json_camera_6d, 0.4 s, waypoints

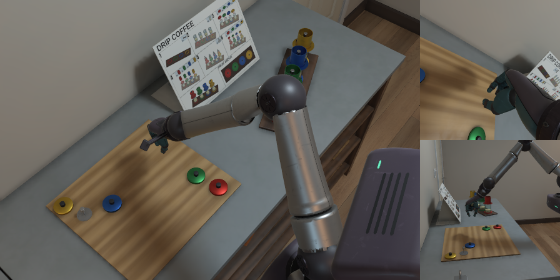R -154 19 1466, 0 60 80, -59 -65 48, 8, tips 15 31 124, 15 64 126, 7 43 74, -10 40 66, -21 39 60. Base. Camera 2180, 0 -60 -80
{"arm": {"position": [-0.154, 0.019, 1.466], "rotation": [-0.809, 0.469, -0.354, -0.588, -0.650, 0.482], "gripper": 0.008, "thumb": [0.015, 0.031, 0.124], "index": [0.015, 0.064, 0.126], "middle": [0.007, 0.043, 0.074], "ring": [-0.010, 0.040, 0.066], "little": [-0.021, 0.039, 0.060]}, "base": [0.000, 0.000, 0.000]}

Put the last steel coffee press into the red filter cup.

{"arm": {"position": [-0.289, 0.112, 1.428], "rotation": [-0.664, 0.596, -0.452, -0.748, -0.535, 0.394], "gripper": 0.008, "thumb": [0.015, 0.030, 0.124], "index": [0.015, 0.064, 0.126], "middle": [0.007, 0.044, 0.073], "ring": [-0.010, 0.040, 0.066], "little": [-0.022, 0.039, 0.059]}, "base": [0.000, 0.000, 0.000]}
